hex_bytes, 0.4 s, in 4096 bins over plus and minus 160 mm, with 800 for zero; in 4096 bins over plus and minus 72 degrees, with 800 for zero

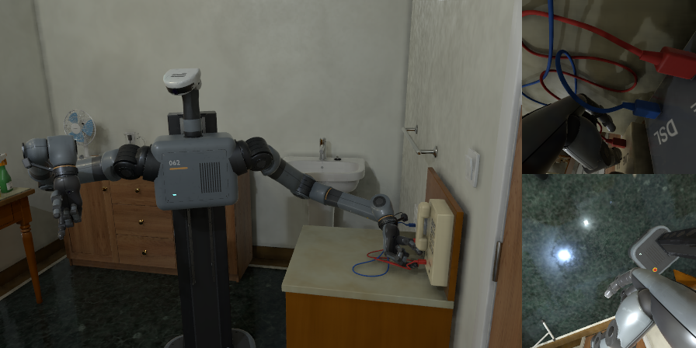R -541 388 996, 26 45 -85, -7 89 45, 41, tips 17 7 124, 27 85 125, 6 44 75, -13 40 67. L 470 599 1161, 47 6 -88, 42 -89 17, 14, tips 17 -25 124, 25 -67 125, 6 -44 74, -13 -40 66. Base. Camera 661, -1 26 97, 100 3 0

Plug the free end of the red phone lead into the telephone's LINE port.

80080080080080080093B8008008008008008008008008008008008006EA93056083181082ED4C7FE81B7FF8027F080080080080080380380D800800800
